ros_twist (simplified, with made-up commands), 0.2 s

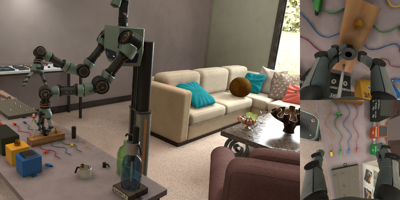R 596 -136 263, 16 37 -92, 91 30 28, 126, tips 0 -75 146, 12 74 147, -12 74 147. L 569 188 64, 0 -1 -100, -55 84 -1, 15, tips 0 16 145, 12 -16 146, -12 -16 146. Base. Camera 725 1862 720, -42 -87 -26, -90 42 7

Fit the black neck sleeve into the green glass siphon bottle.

right_twist: {linear: {x: 0.000, y: 0.000, z: 0.000}, angular: {x: 0.00, y: 0.00, z: 0.00}}
right_gripper: {position: 0.126}
right_thumb: {thumb_x: 0.000, thumb_y: 0.000, thumb_z: 0.000}
right_index: {index_x: 0.000, index_y: 0.000, index_z: 0.000}
right_middle: {middle_x: 0.000, middle_y: 0.000, middle_z: 0.000}
left_twist: {linear: {x: -0.003, y: 0.003, z: 0.086}, angular: {x: -0.03, y: 0.01, z: 0.04}}
left_gripper: {position: 0.000}
left_thumb: {thumb_x: 0.000, thumb_y: 0.000, thumb_z: 0.000}
left_index: {index_x: 0.000, index_y: 0.000, index_z: 0.000}
left_middle: {middle_x: 0.000, middle_y: 0.000, middle_z: 0.000}
cmd_vel: {linear: {x: 0.000, y: 0.000}, angular: {z: 0.00}}
